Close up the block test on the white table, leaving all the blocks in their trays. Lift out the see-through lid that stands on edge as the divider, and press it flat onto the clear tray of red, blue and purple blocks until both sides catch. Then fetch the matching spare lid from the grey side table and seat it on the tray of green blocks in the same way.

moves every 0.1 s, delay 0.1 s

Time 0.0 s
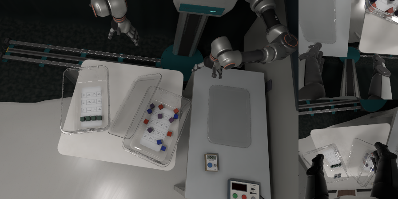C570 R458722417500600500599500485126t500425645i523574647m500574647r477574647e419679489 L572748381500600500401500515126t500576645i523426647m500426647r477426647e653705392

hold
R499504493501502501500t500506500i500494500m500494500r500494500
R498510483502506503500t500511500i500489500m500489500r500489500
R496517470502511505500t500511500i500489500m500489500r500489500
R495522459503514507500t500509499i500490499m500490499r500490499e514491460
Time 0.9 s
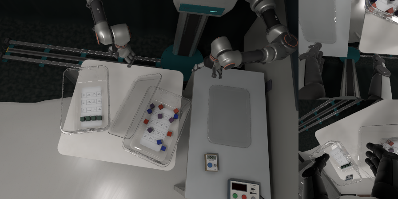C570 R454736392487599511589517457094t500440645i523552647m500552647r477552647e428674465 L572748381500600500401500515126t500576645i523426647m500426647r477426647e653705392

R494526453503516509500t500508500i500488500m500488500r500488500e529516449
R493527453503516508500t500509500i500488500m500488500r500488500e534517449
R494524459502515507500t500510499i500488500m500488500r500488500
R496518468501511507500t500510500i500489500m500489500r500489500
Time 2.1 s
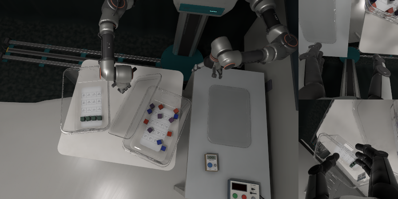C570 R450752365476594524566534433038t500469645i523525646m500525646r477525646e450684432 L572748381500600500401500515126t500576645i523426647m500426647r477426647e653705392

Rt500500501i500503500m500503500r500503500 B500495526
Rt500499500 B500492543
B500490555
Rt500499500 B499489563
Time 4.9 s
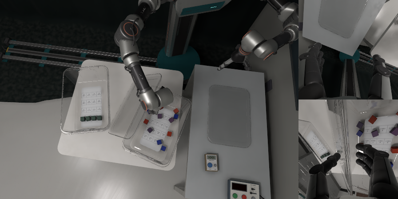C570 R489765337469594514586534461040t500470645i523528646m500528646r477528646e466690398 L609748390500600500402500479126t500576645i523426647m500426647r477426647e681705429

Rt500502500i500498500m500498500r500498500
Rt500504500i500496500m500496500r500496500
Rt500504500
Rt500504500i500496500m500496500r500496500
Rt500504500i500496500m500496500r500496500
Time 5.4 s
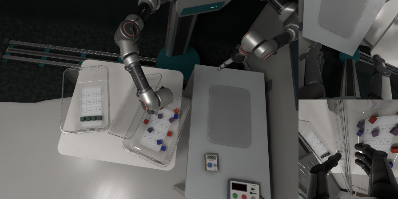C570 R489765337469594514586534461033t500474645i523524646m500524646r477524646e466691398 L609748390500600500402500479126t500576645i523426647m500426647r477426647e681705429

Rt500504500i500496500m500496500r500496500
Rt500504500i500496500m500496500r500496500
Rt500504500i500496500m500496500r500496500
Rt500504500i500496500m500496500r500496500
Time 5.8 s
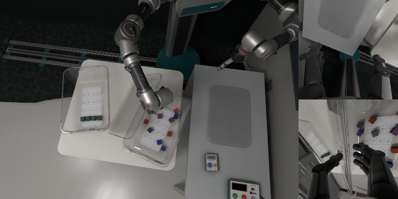C570 R489765337469594514586534461024t500478645i523520646m500520646r477520646e466690398 L609748390500600500402500479126t500576645i523426647m500426647r477426647e681705429

Rt500504500i500496500m500496500r500496500
Rt500504500i500496500m500496500r500496500
Rt500504500i500496500m500496500r500496500
Rt500504500i500496500m500496500r500496500
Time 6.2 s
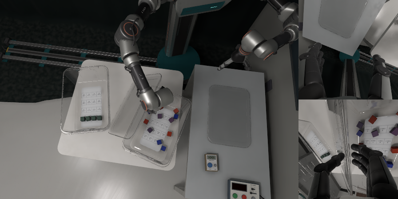C570 R489765337469594514586534461015t500482645i523515646m500515646r477515646e466690398 L609748390500600500402500479126t500576645i523426647m500426647r477426647e681705429

Rt500504500i500496500m500496500r500496500
Rt500504500i500496500m500496500r500496500
Rt500504500i500496500m500496500r500496500
Rt500504500i500496500m500496500r500496500
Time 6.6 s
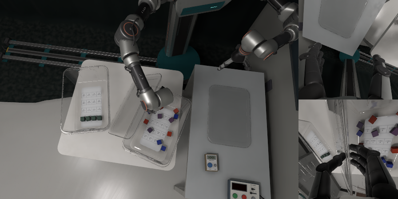C570 R489765337469594514586534461007t500486645i523511646m500511646r477511646e466690398 L609748390500600500402500479126t500576645i523426647m500426647r477426647e681705429

Rt500504500i500496500m500496500r500496500
Rt500504500i500496500m500496500r500496500
Rt500504500i500496500m500496500r500496500
Rt500504498i500498499m500498499r500498499
Rt500512494i500494497m500494497r500494497
Rt500520489i500490495m500490495r500490495
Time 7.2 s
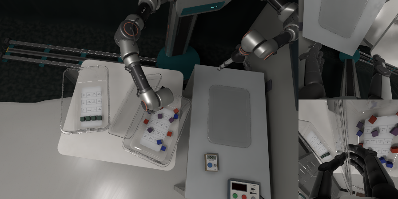C570 R489765337469594514586534461000t500490645i523507647m500507647r477507647e466690398 L609748390500600500402500479126t500576645i523426647m500426647r477426647e681705429

Rt500521488i500489494m500489494r500489494
Ri500488495m500488495r500488495
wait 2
R497492502500500498500
R492483504499500496500
R488475506497500494500
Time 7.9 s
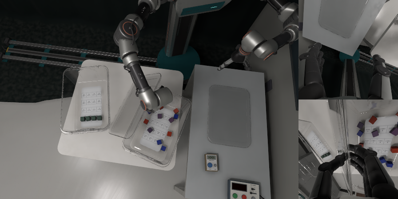C570 R488763337470594514586533461000t500492644i523506646m500506646r477506646e465690398 L609748390500600500402500479126t500576645i523426647m500426647r477426647e681705429

R485469507497501493500
R486465507497501493500
R490463505497500493500
R499459501499500495500
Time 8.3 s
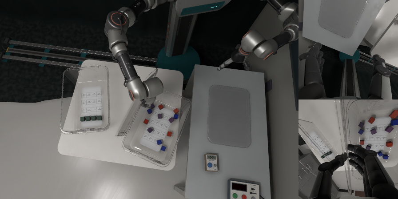C570 R483749340480598509589522459000t500492644i523506646m500506646r477506646e455685406 L609748390500600500402500479126t500576645i523426647m500426647r477426647e681705429

R508457497500500497500
R515455493
R517456492500500499500
R519456492499500499500
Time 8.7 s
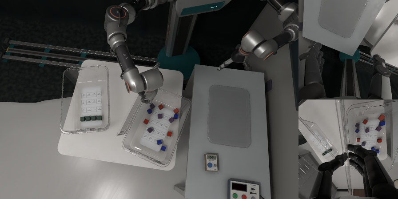C570 R487730338485599508590517459000t500492644i523506646m500506646r477506646e455679407 L609748390500600500402500479126t500576645i523426647m500426647r477426647e681705429

R517457492499500498500
R516460491497500494500
R514465490495500490500
R508477490494500486500
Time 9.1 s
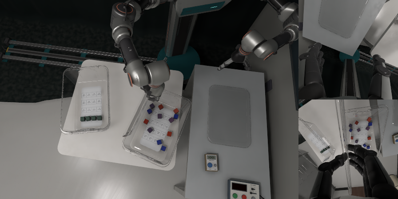C570 R494712334492600504591509459000t500492644i523506646m500506646r477506646e463672405 L609748390500600500402500479126t500576645i523426647m500426647r477426647e681705429

R504488492493500484500e485503507
R501494493493500483500e480506509
R502495493492500483500
R502496492492500483500
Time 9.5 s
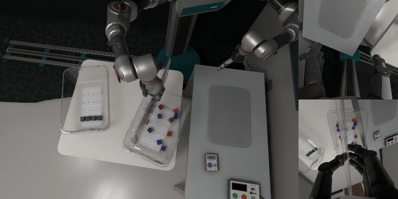C570 R497707330516598494590482459000t500492644i523506646m500506646r477506646e459673407 L609748390500600500402500479126t500576645i523426647m500426647r477426647e681705429

R502496492492500483500
R503499492493500483500
R503503491493500483500
R503506490492500483500
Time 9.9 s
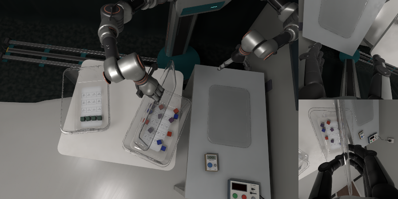C570 R499705326540590483582456463000t500492644i523506646m500506646r477506646e451679410 L609748390500600500402500479126t500576645i523426647m500426647r477426647e681705429

R504509489492500483500
R504511489492500483500
R504512489492500483500
R504513489492499482500
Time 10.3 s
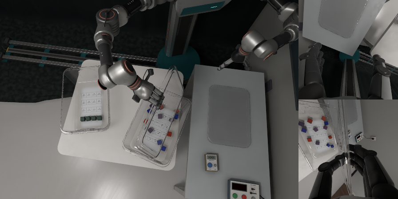C570 R501709321561575473568434469000t500492644i523506646m500506646r477506646e444689413 L609748390500600500402500479126t500576645i523426647m500426647r477426647e681705429

R504513488493499482500
R505515489493500484500
R504516490494501486500
R502514495496501491500
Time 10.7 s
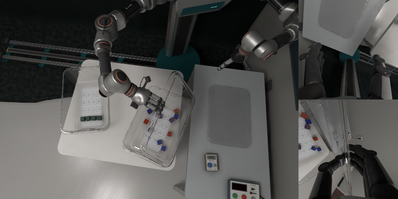C570 R503715316577555467550416478000t500492644i523506646m500506646r477506646e440700415 L609748390500600500402500479126t500576645i523426647m500426647r477426647e681705429

R500510499t500519490i500489494m500489494r500489494
R500505501
hold
R500500500
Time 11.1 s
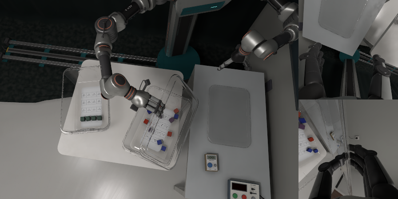C570 R503719315579550465546413479000t500492644i523506646m500506646r477506646e439704416 L609748390500600500402500479126t500576645i523426647m500426647r477426647e681705429

hold
R499501500
R496508502
R493516504
R491520504
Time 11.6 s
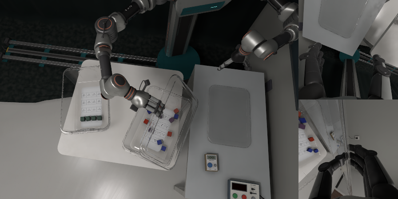C570 R503720315579550465546413479000t500492644i523506646m500506646r477506646e438705416 L609748390500600500402500479126t500576645i523426647m500426647r477426647e681705429

R490520504
R491520504
R492519504
R495512502
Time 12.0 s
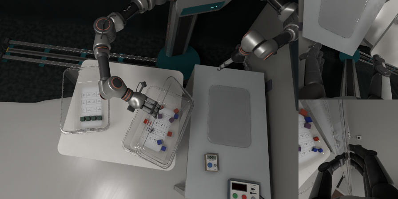C570 R499729317579550465546413479000t500492644i523506646m500506646r477506646e436709419 L609748390500600500402500479126t500576645i523426647m500426647r477426647e681705429

hold
hold
hold
R488508506t500514493i500491496m500491496r500491496
